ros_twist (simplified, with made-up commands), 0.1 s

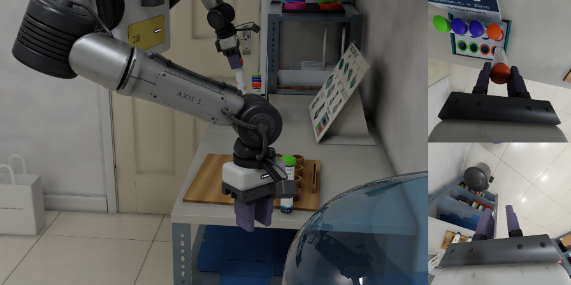R 480 -450 1072, 1 0 -100, -58 -81 0, 26. L 120 647 1090, 26 20 -95, 23 -96 -14, 34. Base. Camera 706 -1318 1528, -30 89 -34, 95 32 0

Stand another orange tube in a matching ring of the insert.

right_twist: {linear: {x: 0.000, y: 0.000, z: 0.000}, angular: {x: 0.00, y: 0.00, z: 0.00}}
right_gripper: {position: 0.026}
left_twist: {linear: {x: -0.095, y: 0.149, z: -0.048}, angular: {x: 0.05, y: -0.06, z: 0.06}}
left_gripper: {position: 0.028}
cmd_vel: {linear: {x: 0.000, y: 0.000}, angular: {z: 0.00}}
